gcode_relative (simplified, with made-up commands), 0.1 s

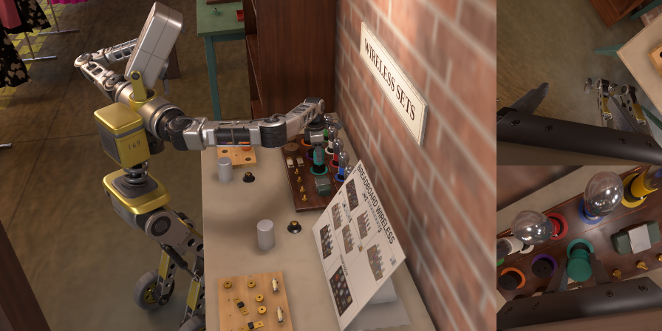R 511 -381 93, 6 -7 -100, -69 -72 1, 36. L 290 370 192, 0 0 -100, 0 -100 0, 110. Base. Camera -650 -1531 1216, 48 66 -58, 78 -63 -7

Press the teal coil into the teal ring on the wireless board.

T1 G91 G1 X0.1 Y0.0 Z-3.1 A0.0 B0.0 C0.0 S26.5
